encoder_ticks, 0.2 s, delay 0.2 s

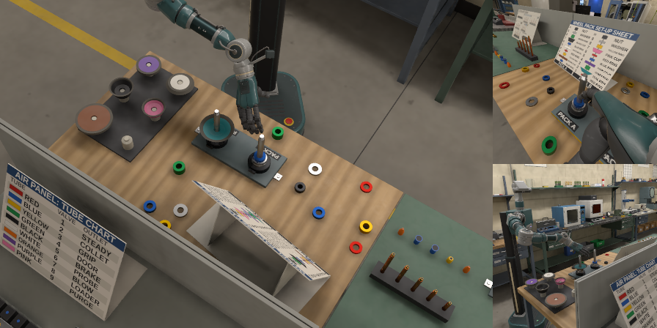R joints 70 53 -89 104 35 -45 99, 609 -112 982, 16 47 -87, 96 -28 2, 96, tips 15 -26 115, 21 119 115, 4 120 117, -12 120 113, -28 116 93. Torso joints 787. Base. Camera 1716 -339 2506, -52 8 -85, 10 99 4
2839,2645,1040,3236,2447,1532,3177,96,15,-26,115,21,119,115,4,120,117,-12,120,113,-28,116,93,787,0,0,2048

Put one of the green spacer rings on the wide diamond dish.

2764,2558,1011,3135,2375,1627,3172,96,15,-26,115,21,120,115,4,120,117,-12,120,113,-28,117,93,789,0,0,2048
